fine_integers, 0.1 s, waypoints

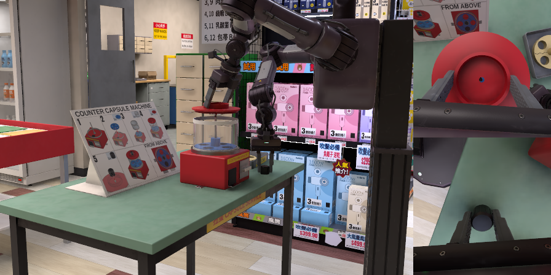R 315 -139 19, 0 0 -100, 96 26 0, 33. L 467 23 280, 39 -19 -90, -45 -89 0, 88. Base. Camera 66 1577 420, 27 -95 -16, -96 -27 1
31504,-13897,1862,-19049,-24975,88,3278,46680,2276,27992,28862,-6898,6604,8768,0,0,0

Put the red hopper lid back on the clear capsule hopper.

31449,-13808,1861,-19116,-24880,-50,2487,46624,2210,28036,28862,-6890,6612,7780,16,-45,1
